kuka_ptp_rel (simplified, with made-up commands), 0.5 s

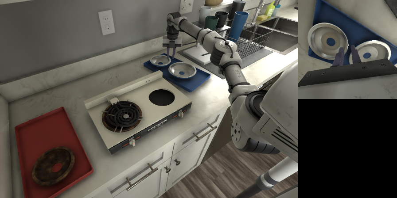R joints 42 100 -92 42 -82 96 -140, 884 -248 73, -1 0 -100, -65 -76 0, 23. Torso joints 680. Base. Camera 201 393 585, 59 -41 -69, -57 -82 -1

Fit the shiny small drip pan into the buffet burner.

PTP_REL {A1 -0.43, A2 -0.21, A3 -0.15, A4 -1.16, A5 -0.14, A6 -0.08, A7 -0.74}
